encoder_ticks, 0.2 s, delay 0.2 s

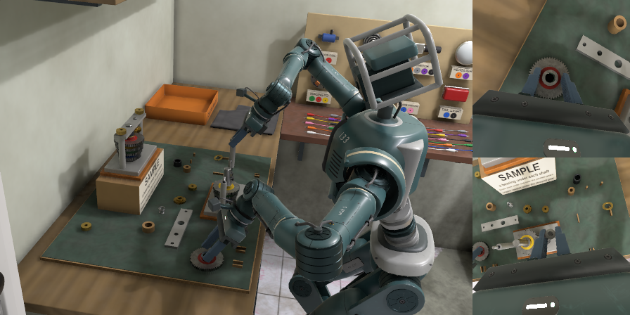R joints 123 23 -102 116 -97 76 89, 445 -22 194, 56 6 -82, 12 -99 0, 17. L joints 103 78 -114 138 -132 77 89, 406 329 45, 52 21 -83, 38 -93 0, 41. Torso joints 285. Base. Camera 134 1255 825, 20 -86 -46, -96 -27 8
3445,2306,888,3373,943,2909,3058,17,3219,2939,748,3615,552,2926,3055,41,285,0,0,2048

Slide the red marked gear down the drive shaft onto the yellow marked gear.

3387,2289,826,3405,842,2871,3132,0,3201,2933,735,3607,525,2911,3069,1,285,0,0,2048
